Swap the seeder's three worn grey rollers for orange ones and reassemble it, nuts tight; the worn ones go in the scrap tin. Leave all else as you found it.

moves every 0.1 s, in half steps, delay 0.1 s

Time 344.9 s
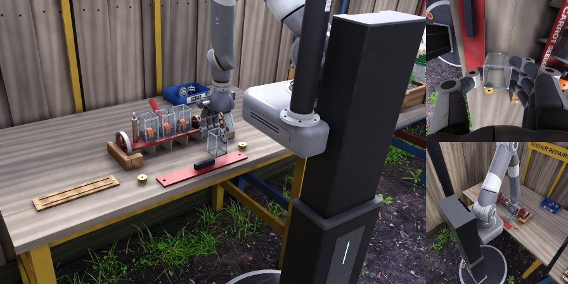C528 R510659564500600500440500580048t500464676i530534678m500535678r470534678e511495536

R502438499
R502416499
R498408504
R493412511e530460428
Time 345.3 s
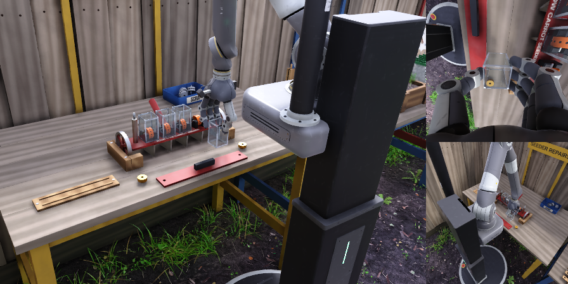C528 R510646564499600500439500580048t500464676i530534678m500535678r470534678e514487524

R483428523e519476448
R472448539e501494477
R457470559499502498500
R447488576
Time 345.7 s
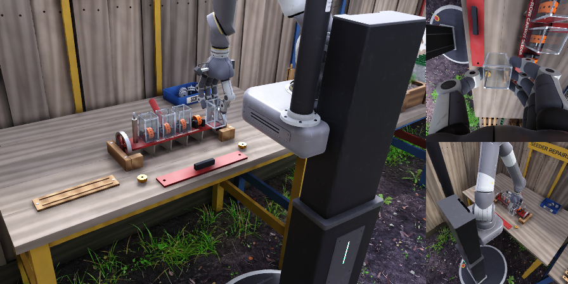C528 R506630569499600500440500580048t500464676i530534678m500535678r470534678e519481513

R441498579500502500500
R445500573
R457502559503502501500
R471506542
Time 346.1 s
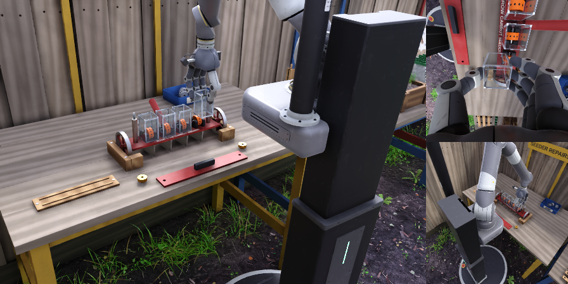C528 R494629585500600499441501581048t500464676i530534678m500535678r470534678e511488519

R482514524e480522514
R493526511e482522513
R498526504
R501512502
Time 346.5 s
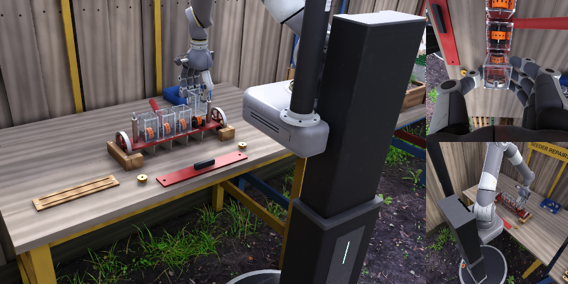C528 R490632591500600500441500581048t500464676i530534678m500535678r470534678e506494523

hold
hold
hold
hold
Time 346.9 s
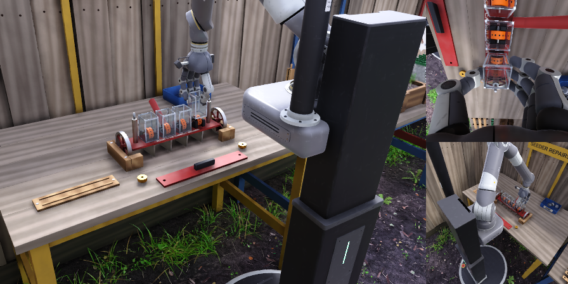C528 R490634592500600500441500581048t500464676i530534678m500535678r470534678e505494524

hold
hold
R499500498
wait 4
R500502500499502498500
R499504498
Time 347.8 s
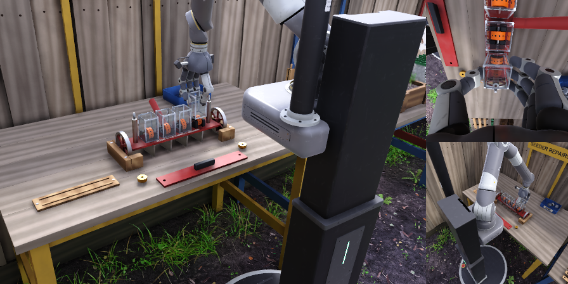C528 R490634591500600500441500581048t500464676i530534678m500535678r470534678e505494524

R499508498502502499500
R500508500
R500510500
R501510502
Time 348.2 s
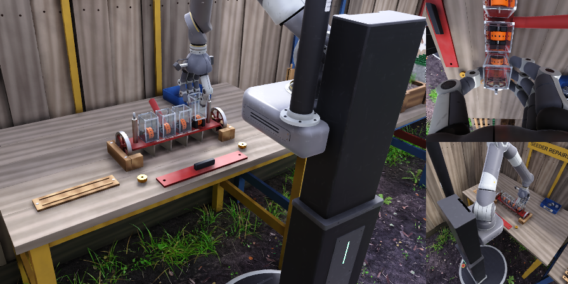C528 R489635591501600501443500582048t500464676i530534678m500535678r470534678e504495523

R501512502
R500512500
R500510500
R500510500
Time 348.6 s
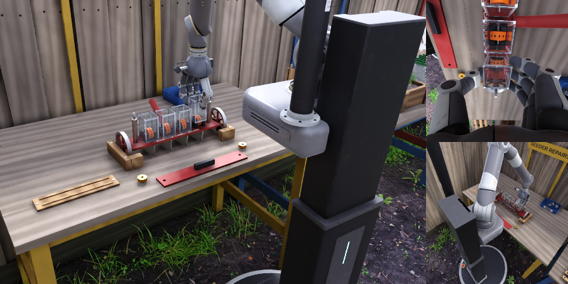C528 R489638591501600501442500582048t500464676i530534678m500535678r470534678e503497525

R500510500
R500510500
R500510500
R500510500
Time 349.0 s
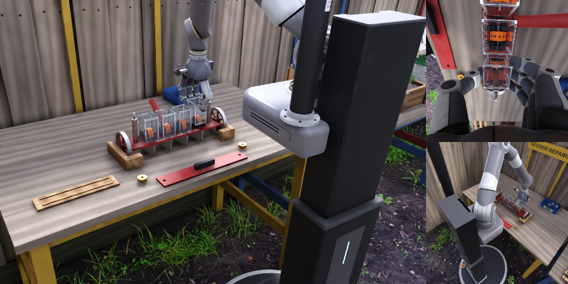C528 R489640591501600501442500582048t500464676i530534678m500535678r470534678e502498526

R500512500
R500512500
R500510500
R500506500
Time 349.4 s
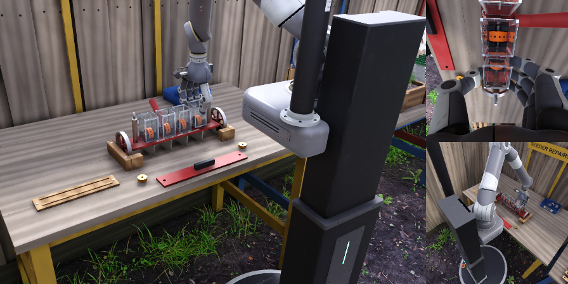C528 R489643591501600501442500582048t500464676i530534678m500535678r470534678e501500527

hold
R500500500
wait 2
Rt500506499i500497500m500497500r500497500
Rt500499500i500499500m500499500r500499500
Rt500498500i500501500m500501500r500501500
Rt500497500i500503500m500503500r500503500
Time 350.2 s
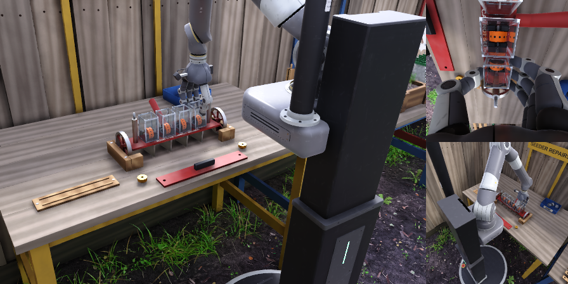C528 R489644591501600501442500582049t500463676i530534678m500535678r470534678e501500527

Rt500497500i500504500m500504500r500504500
Rt500493500i500508500m500507500r500508500
hold
hold
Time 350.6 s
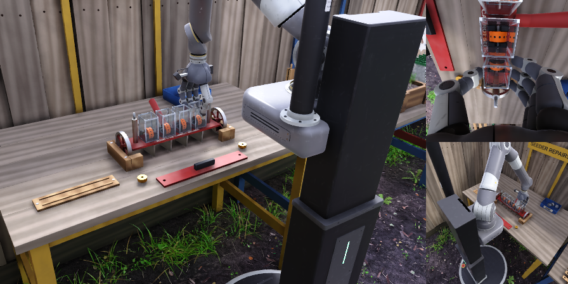C528 R489644591501600501442500582057t500459676i530539678m500539678r470538678e501500527

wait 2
Rr500501500
hold
R500490500
R500470500
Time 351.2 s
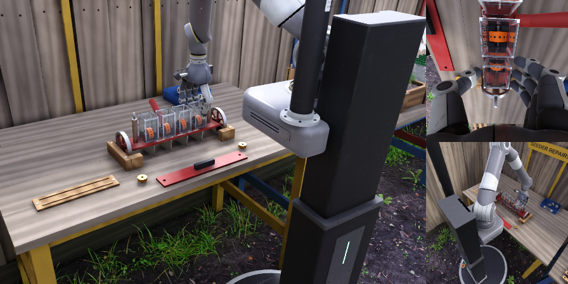C528 R489644591501600501443500582065t500455676i530543678m500543678r470543678e501500527

R499456498
R500456496
R492466493
R480480486
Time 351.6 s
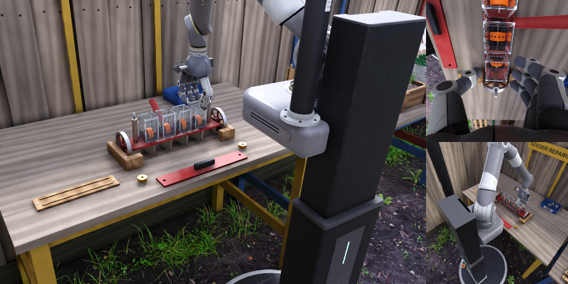C528 R489636591501600501442499582065t500455676i530543678m500543678r470543678e504495524

R466490476e488502475
R453498465e482506469
R439502457498498501500e480508465
R428502449
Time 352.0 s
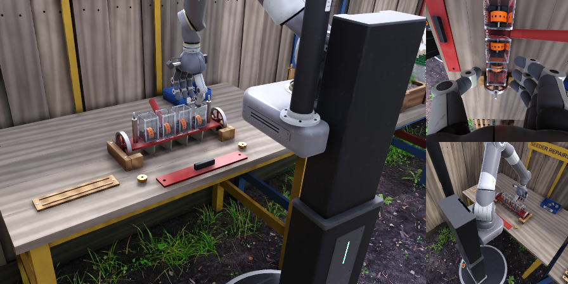C528 R482633586501600501443500582065t500455676i530543678m500543678r470543678e503495518

R429500448
R437500453
R449502462
R461502472
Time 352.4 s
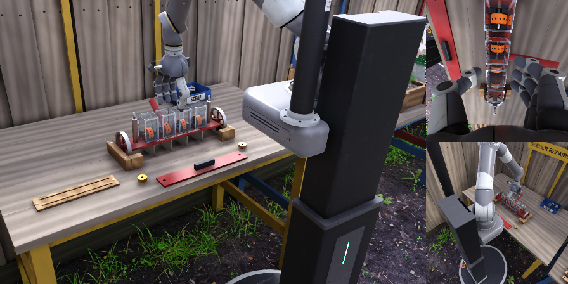C528 R467633575500600500442500581065t500455676i530543678m500543678r470543678e498497510

R474500483
hold
hold
hold
